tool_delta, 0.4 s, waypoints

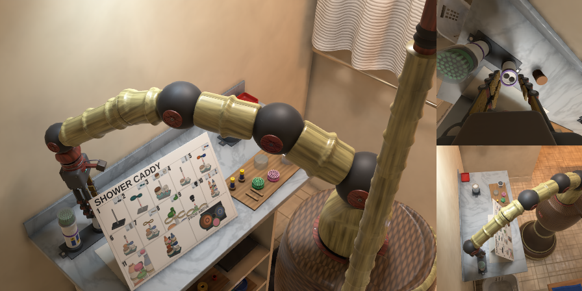R -366 1262 1099, 19 98 -1, 6 0 100, 44. Base. Camera 1370, 0 68 74, 100 -1 0

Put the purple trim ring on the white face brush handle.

R497500502500506500499 B500500500
